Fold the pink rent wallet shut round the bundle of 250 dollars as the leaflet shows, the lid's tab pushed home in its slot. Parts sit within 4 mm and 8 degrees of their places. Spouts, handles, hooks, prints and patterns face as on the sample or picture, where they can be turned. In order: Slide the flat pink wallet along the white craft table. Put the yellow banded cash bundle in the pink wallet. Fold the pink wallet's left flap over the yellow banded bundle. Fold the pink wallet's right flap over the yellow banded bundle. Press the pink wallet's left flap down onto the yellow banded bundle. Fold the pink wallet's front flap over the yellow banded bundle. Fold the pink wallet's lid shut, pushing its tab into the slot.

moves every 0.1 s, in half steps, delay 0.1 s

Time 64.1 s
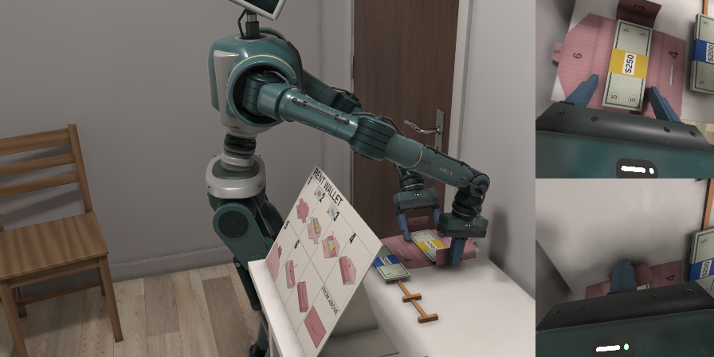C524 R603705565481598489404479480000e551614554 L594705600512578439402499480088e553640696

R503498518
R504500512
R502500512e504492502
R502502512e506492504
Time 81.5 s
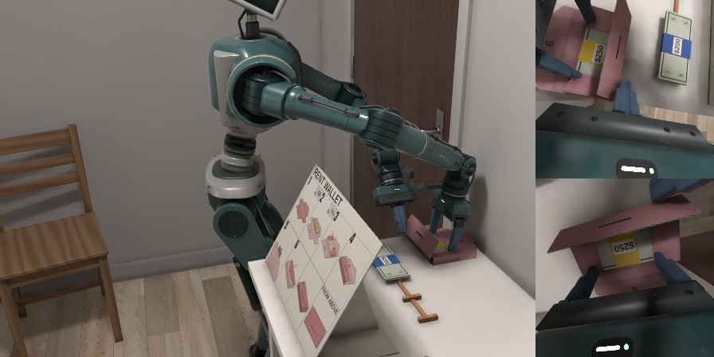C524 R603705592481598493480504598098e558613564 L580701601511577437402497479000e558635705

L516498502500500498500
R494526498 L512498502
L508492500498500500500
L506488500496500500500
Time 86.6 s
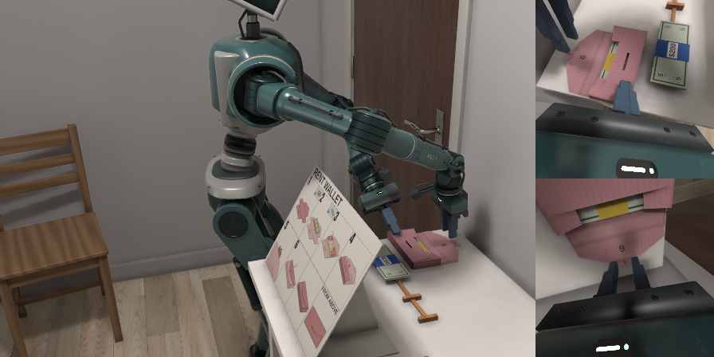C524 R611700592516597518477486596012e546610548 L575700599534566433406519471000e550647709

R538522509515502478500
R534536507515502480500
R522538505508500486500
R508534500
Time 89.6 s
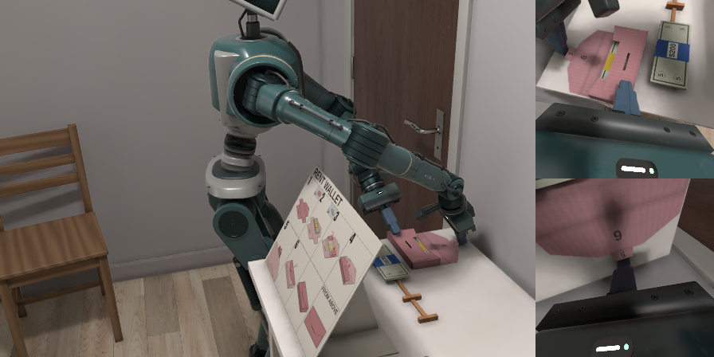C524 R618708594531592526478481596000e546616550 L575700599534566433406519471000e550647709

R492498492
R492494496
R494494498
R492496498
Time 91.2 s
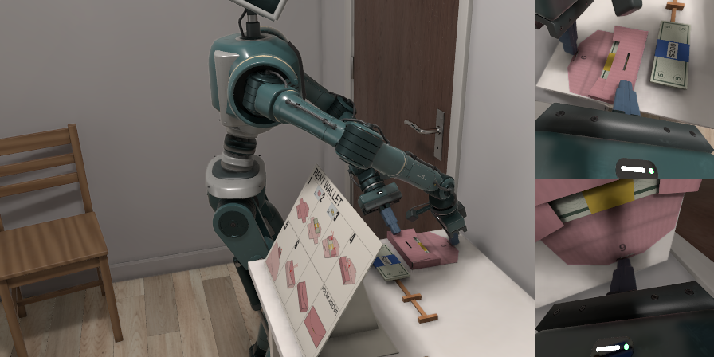C524 R613706592531592525479481596000e542614545 L575700599534566433406519471000e550647709

R520494517502498514500
R517504530505496528500
R507514536507494534500
R499518534505494534500
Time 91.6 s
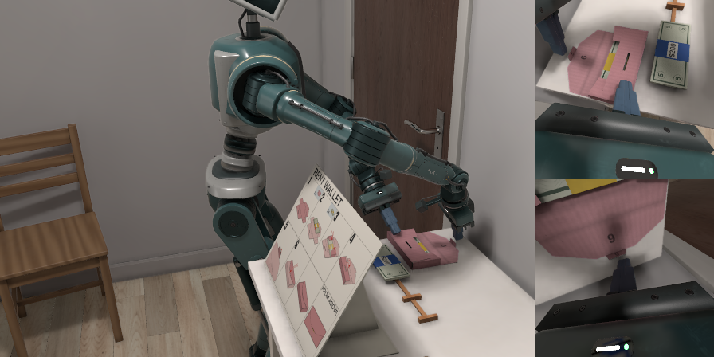C524 R615706597514595529480474595000e549617553 L575700599534566433406519471000e550647709

R497522522503496520500
R498520508
R498514498
R498514498500500502500
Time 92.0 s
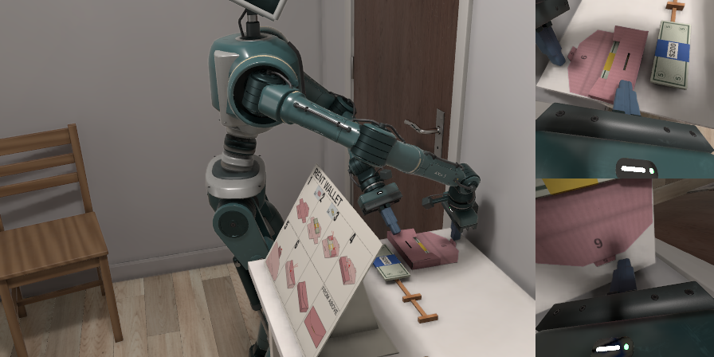C524 R615708601505595531481471594000e552620558 L575700599534566433406519471000e550647709

hold
hold
R488510498e498494494
R480508497500498500500
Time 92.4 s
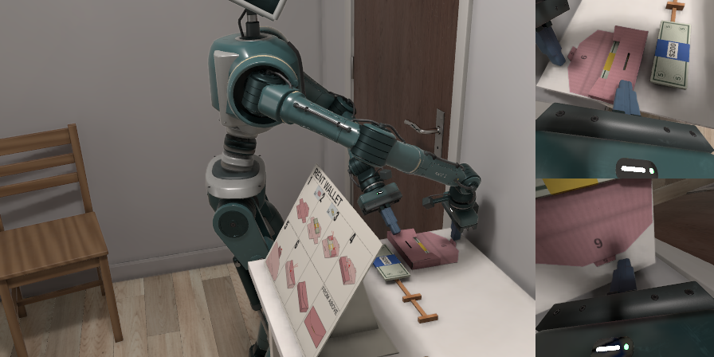C524 R614708601505595531481471594000e552619558 L575700599534566433406519471000e550647709

R478508497
R484508498
R490506498
hold
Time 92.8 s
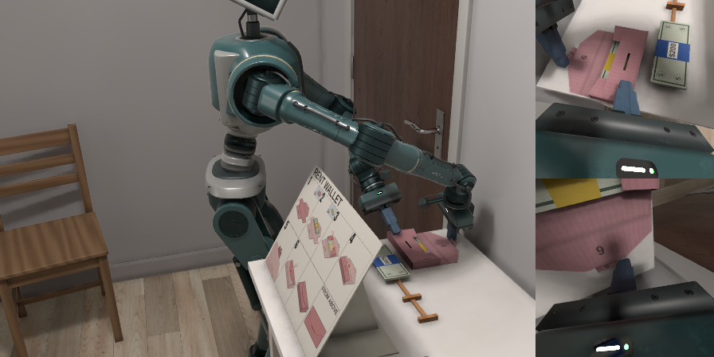C524 R612708600505595531480471594000e551618556 L575700599534566433406519471000e550647709

R494504498
R496502498
R496496498
R494488498
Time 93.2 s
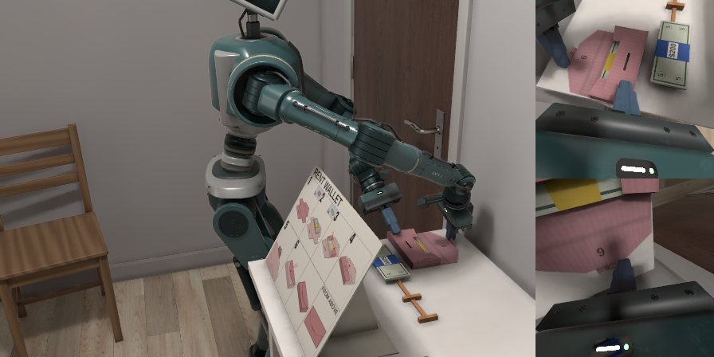C524 R612708600505595531480471594000e550618555 L575700599534566433406519471000e550647709

R490480496
R486478496
R480478495
R476476493
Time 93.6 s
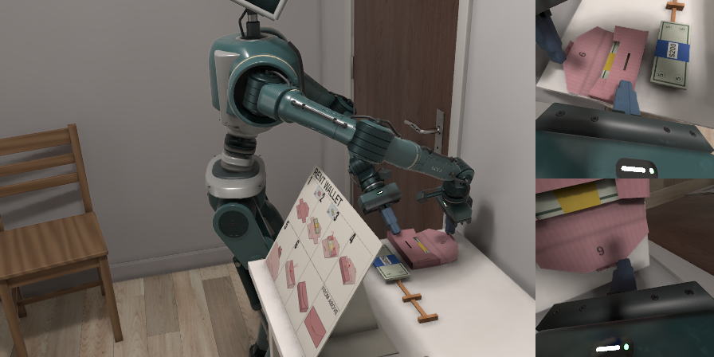C524 R610702600506595531480471594000e548615552 L575700599534566433406519471000e550647709

R466476493
R464482493498500504500
R488496496
R518510503500500504500
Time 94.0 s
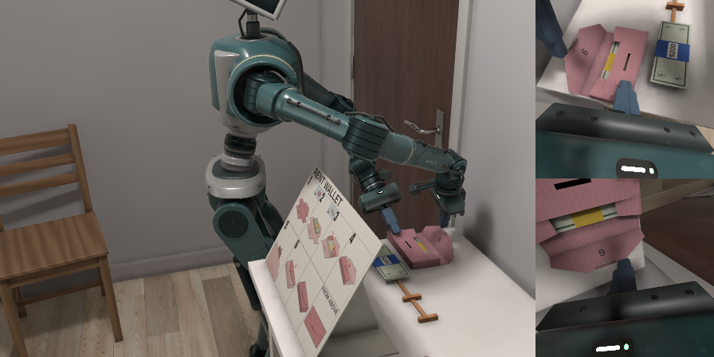C524 R607698599505595530481471594000e546612548 L575700599534566433406519471000e550647709

R536528505500500504500e531516537
R540542505500500504500
R530546505
R514542502500500502500
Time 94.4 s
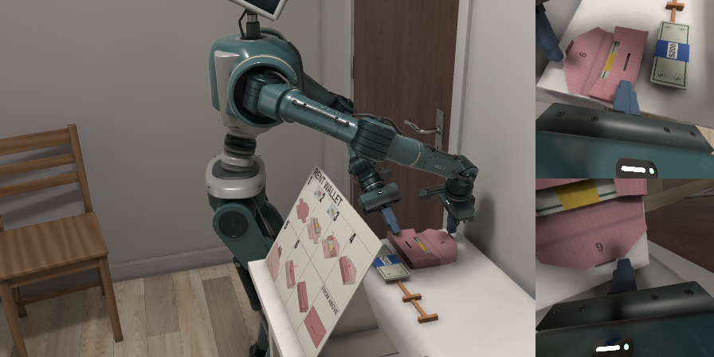C524 R613705601502595530481471594000e552617557 L575700599534566433406519471000e550647709

R506526498
R502510498
hold
hold
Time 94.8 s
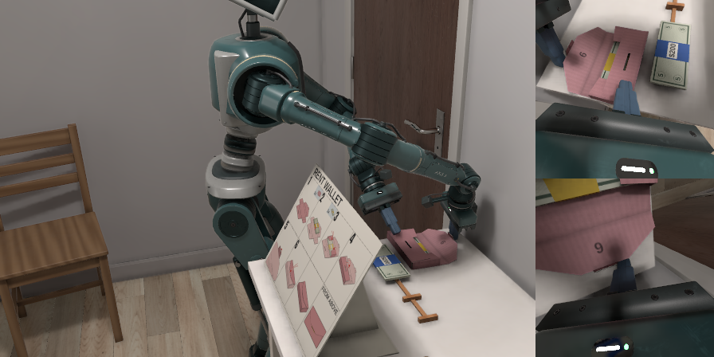C524 R613708601502595530481471594000e552619558 L575700599534566433406519471000e550647709

hold
hold
hold
R500498500
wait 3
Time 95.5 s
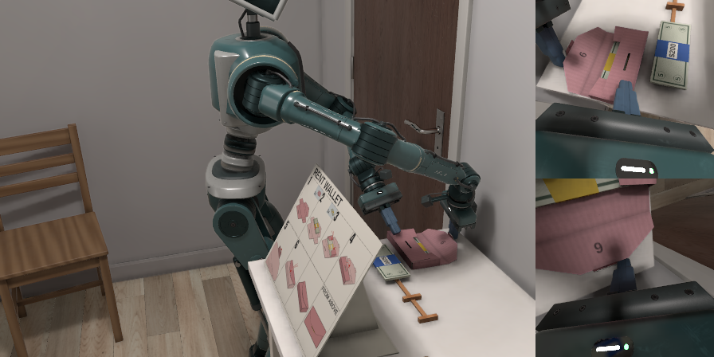C524 R613708601502595530481471594000e552619558 L575700599534566433406519471000e550647709

R492504498500500502500
R482502495
R478486495498498504500
R478470495
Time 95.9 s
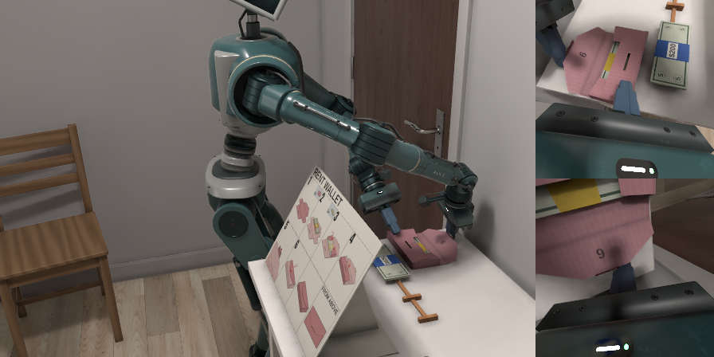C524 R610706600500596530481471594000e551617556 L575700599534566433406519471000e550647709

R464464493500500504500
R452466491e473466459
R450480489
R458496491500500502500
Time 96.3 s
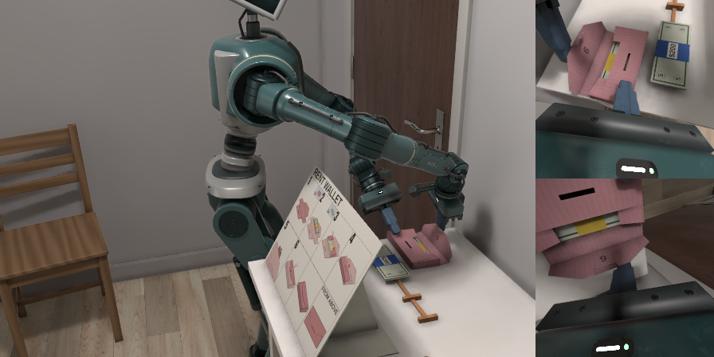C524 R601699598499596529482471594000e545611548 L575700599534566433406519471000e550647709

R470510493
R484518496
R502526500
R516530502
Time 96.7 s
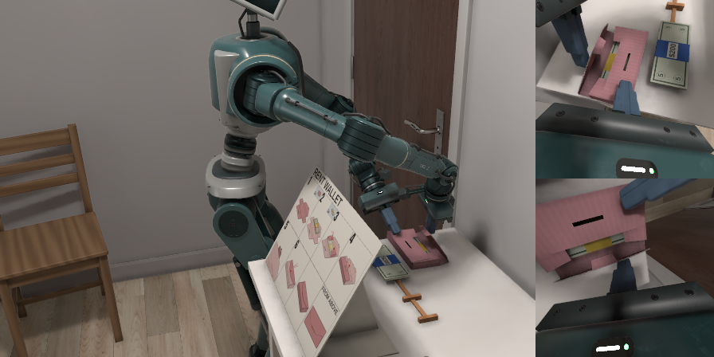C524 R597702598499596529482471594000e544612546 L575700599534566433406519471000e550647709

R518536503
R514536500
R500524498
R490508498
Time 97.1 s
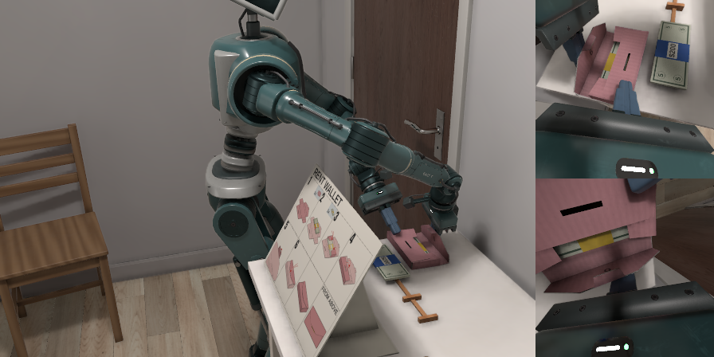C524 R600708598498596529482471594000e546616549 L575700599534566433406519471000e550647709

R490500498
R490496500
R490492500
R488490500
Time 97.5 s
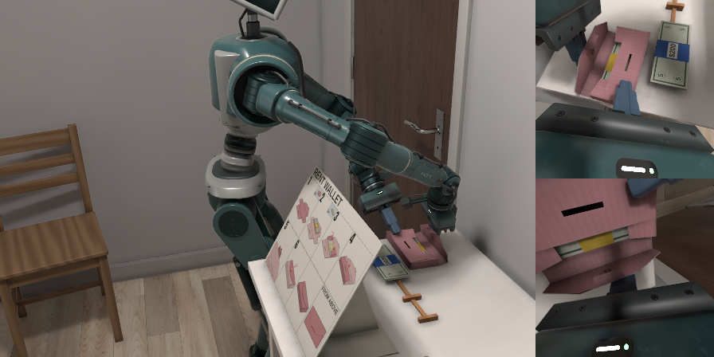C524 R599707598499596529482471594000e545615548 L575700599534566433406519471000e550647709

R486488498
R484488498
R484490498
R484492498
